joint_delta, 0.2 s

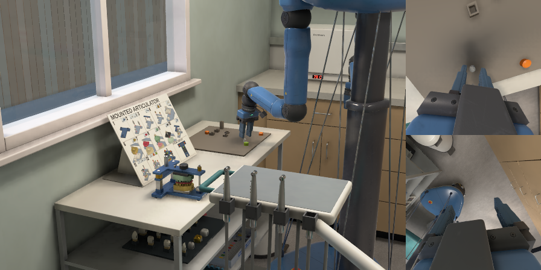R joints 45 -1 114 0 -114 -45, 319 -456 912, 0 0 -100, 0 -100 0, 94. L joints -7 -8 109 -1 -92 6, 420 179 846, 17 0 -99, -1 -100 0, 31. Torso joints 740. Base. Camera -1419 1698 1563, 79 -55 -29, -57 -82 -1

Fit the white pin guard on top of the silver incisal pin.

L503500484502518498500 B500500500
